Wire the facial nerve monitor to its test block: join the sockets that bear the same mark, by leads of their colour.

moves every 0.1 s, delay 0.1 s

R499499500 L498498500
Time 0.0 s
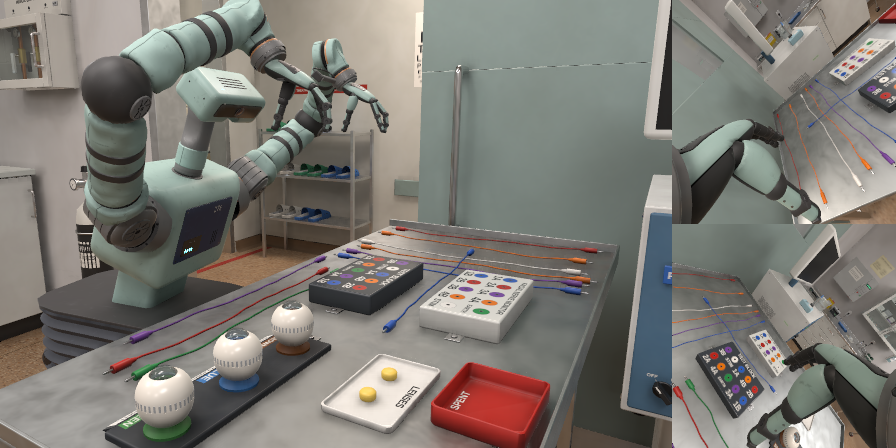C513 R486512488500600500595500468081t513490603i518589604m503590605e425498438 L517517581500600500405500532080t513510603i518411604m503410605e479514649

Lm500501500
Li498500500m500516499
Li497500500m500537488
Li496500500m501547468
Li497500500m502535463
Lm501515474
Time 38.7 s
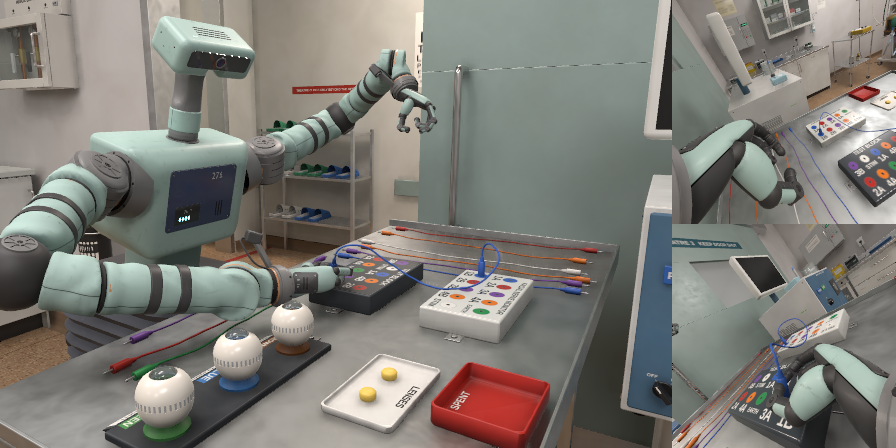C513 R500574473532510594595501467000t518532590i516549591m505538552e402554405 L544519545478590463414500551011t514478590i514444592m505463562e502511633

R497495502491499504500t499513493i503486491e490526506
R496496500487500506500t499509496i502489494e488534508
R496500498492501504500t499507497i502491495e494519505 L498498500
R498502499t499506497i502492495e500506502
R500502500t499507497e501501501
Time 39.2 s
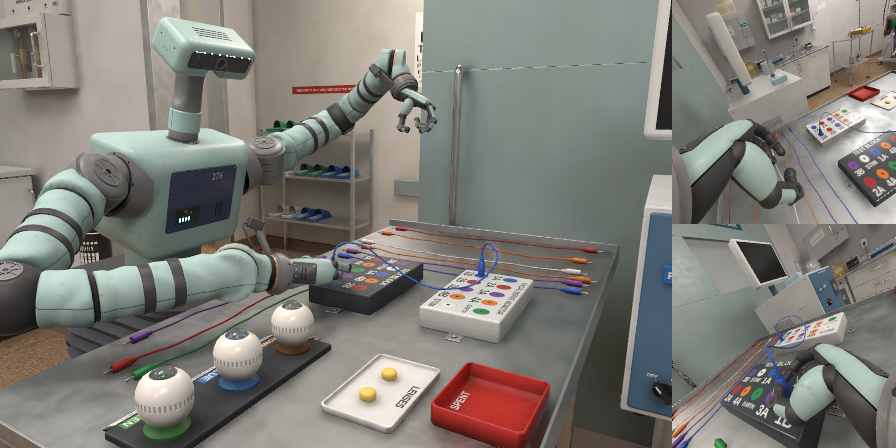C513 R500573473531525592594503467000t517531590i516549591m505538552e398564408 L543519545478590463414500551011t514478590i514444592m505463562e502511633

R500501501500500500500t499509496i501490494
Rt499512494i501488493
Rt500513493i502487492
R499500501t500516491i503485490
R498498501t500516490i504484488
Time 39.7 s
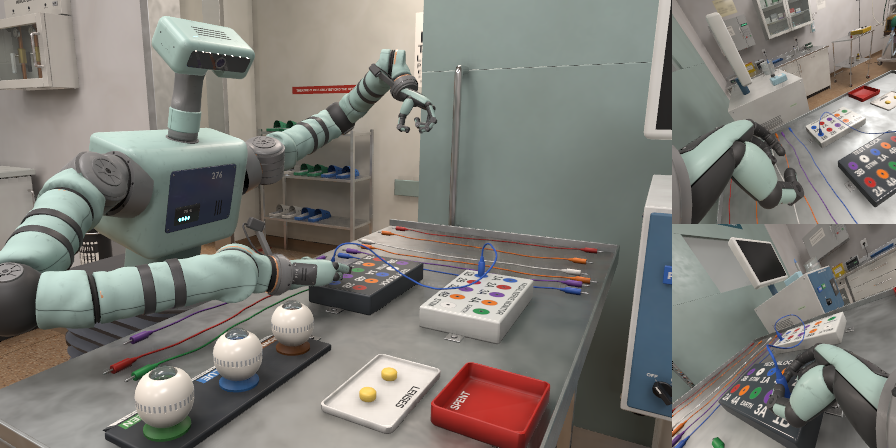C513 R500574473531525592594502467000t518531590i515549591m505538552e398564408 L544519545478590463414500551011t514478590i514444592m505463562e502511633

R499496501
R501497501501500501500t500516491i504484489
R502499501502500501500t499511494i503487492
R501502501t499507497i502491495m500500499
R500503500t499506498i502492496
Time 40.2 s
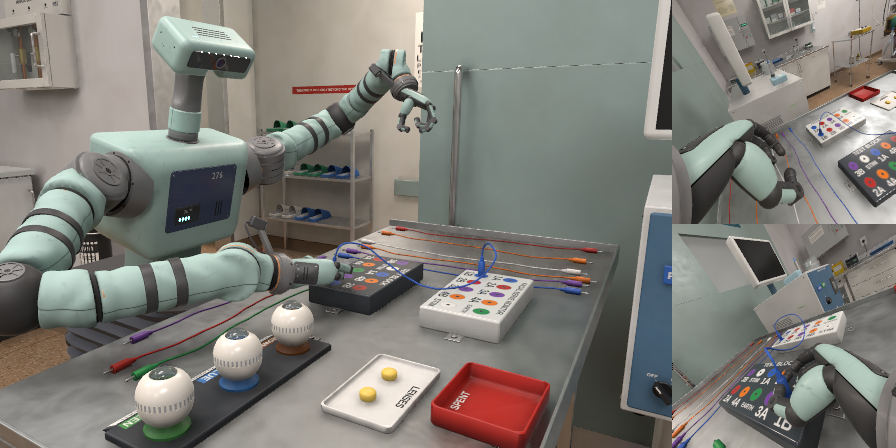C513 R501573473531524592594504467000t517531590i515549591m505538552e399563408 L544519545478590463414500551011t514478590i514444592m505463562e502511633

Rt499508497i502491495
R499502501t498510495i501489493m500500501
Rt498512494i501487492
Rt499514492i500486491
Rt500516491i497486491
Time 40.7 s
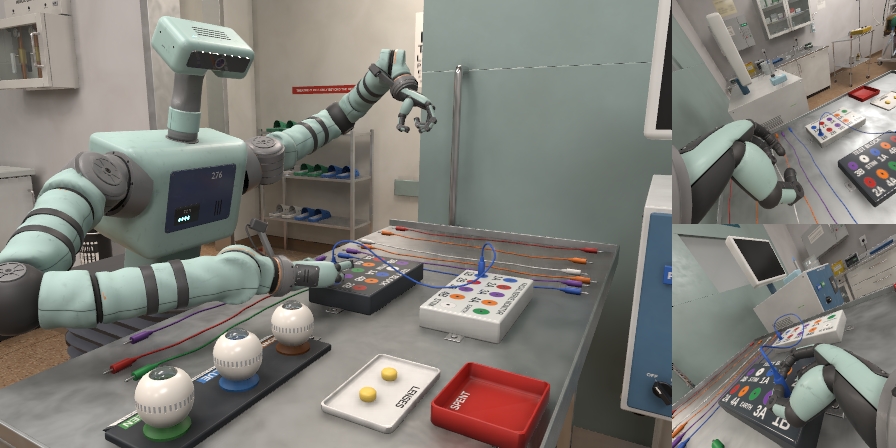C513 R501574473531524592594504467000t516531590i518548590m505538553e399563408 L543519545478590463414500551011t514478590i514444592m505463562e502511633

Rt501517490i501484489
R499498501
R498496500
R498495501501500500500t502516491
R498495503502500499500t502512494i503487491
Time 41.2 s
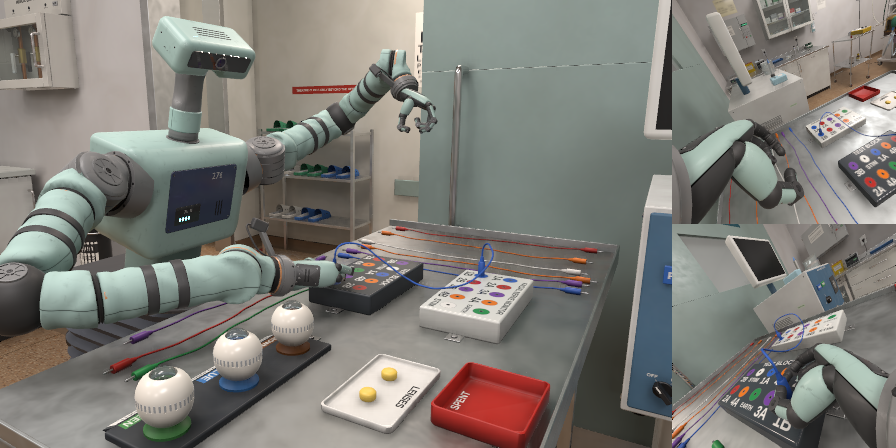C513 R501573473531523592594504467000t515531589i515549591m505538553e399563408 L544519545478590463414500551011t514478590i514444592m505463562e502511633

R498498503502500499500t501508497i502491494m500500499
R498502502t501506498i502492495
hold
R499501501
R499500501
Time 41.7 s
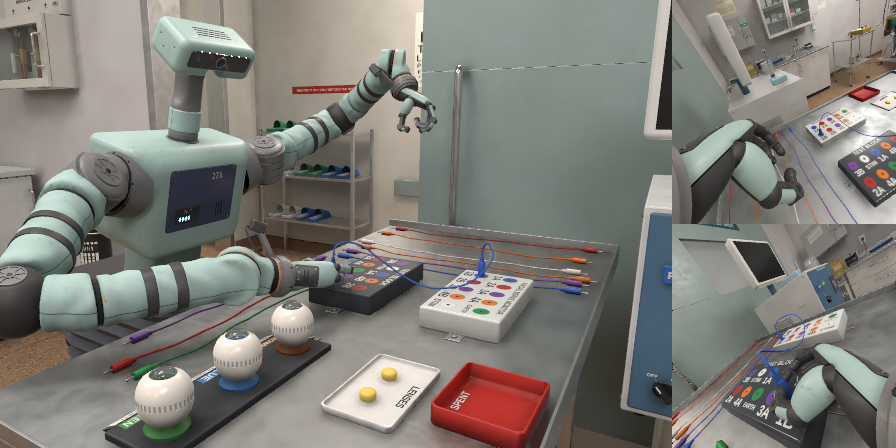C513 R501574473531521593594504467000t515530590i516549591m505538552e399565408 L544519545478590463414500551011t514478590i514444592m505463562e502511633

Rt501508496m500500501
Rt501511494i501489493
R499500501t502513493i502487492
R499501501t502515492i501486491
R499502501t502516491i502485489
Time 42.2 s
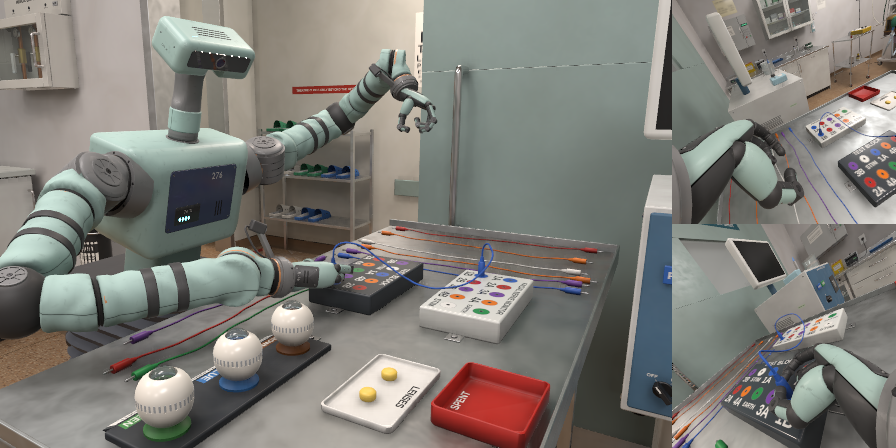C513 R501574474531521593594504467000t515531590i516549591m505538553e399565408 L544519545478590463414500551011t514478590i514444592m505463562e502511633

Rt503517491i504484489
hold
Rt503516491
hold
Rt504520487i505480484
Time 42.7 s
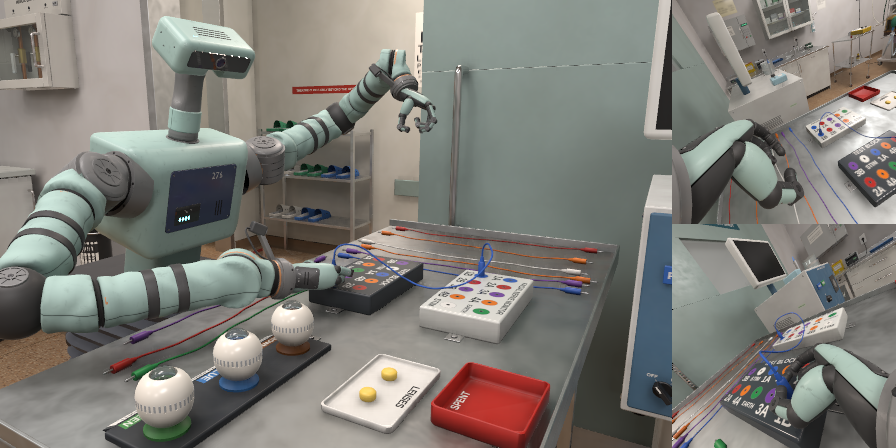C513 R501575474531521593595504468000t515532590i515549591m505538553e399565408 L544519545478590463414500551011t514478590i514444592m505463562e502511633

R498501501t504522486i505479483
R498502501
hold
hold
R499502501
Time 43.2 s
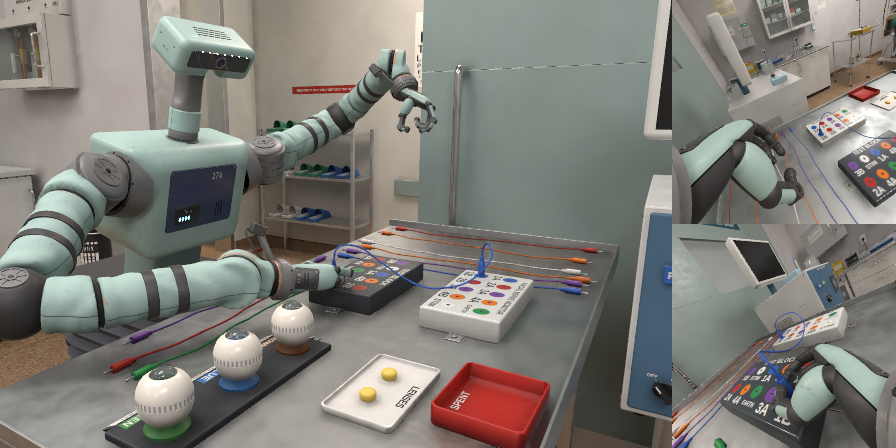C513 R501575474531521593595504468000t515532589i516549591m505538553e399565409 L544519545478590463414500551011t514478590i514444592m505463562e502511633

R499503501
R499504500
R499506500
R498507500
R498505500
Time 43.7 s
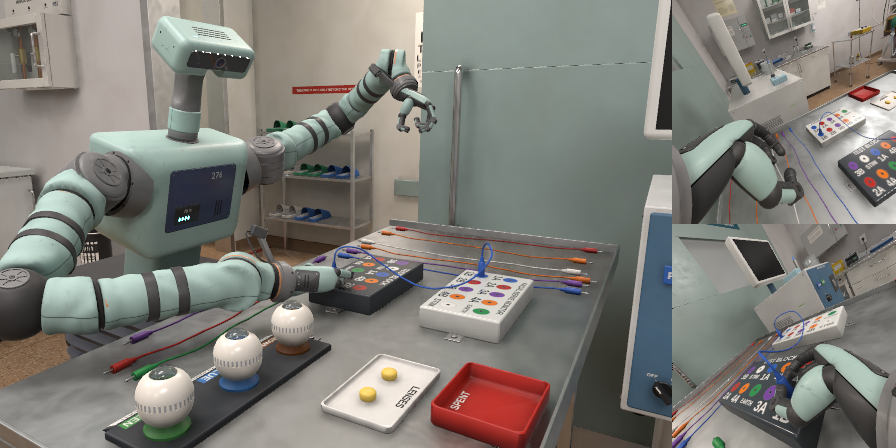C513 R501577474531521593595504468000t515532589i516549591m505538553e399566409 L544519545478590463414500551011t514478590i514444592m505463562e502511633

R499506500
R499508500
Rt503522484i505479484
hold
hold
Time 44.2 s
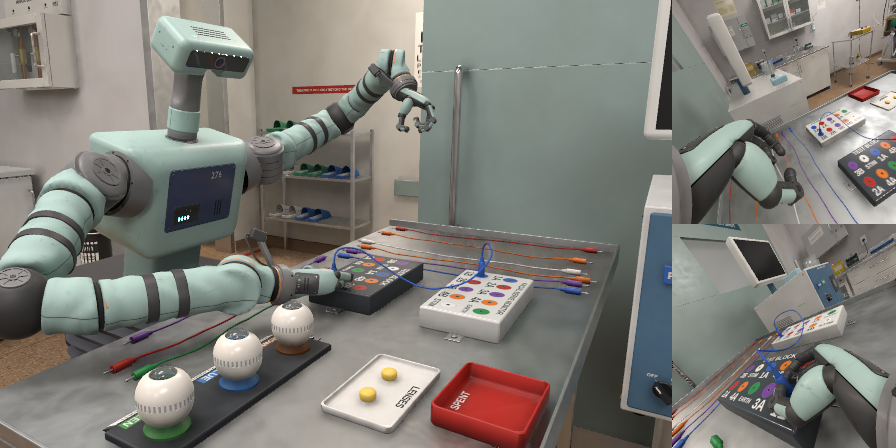C513 R501577474531522593595503468000t517533589i516549591m505538553e399566409 L543519545478590462414500551011t514478590i514444592m505463562e502511633

R499503500t500512493i502488493
R499500500t499500500i500499500
R499499500t500499500i500501500
R498499500t500499500
R497496497t500499500i500502500
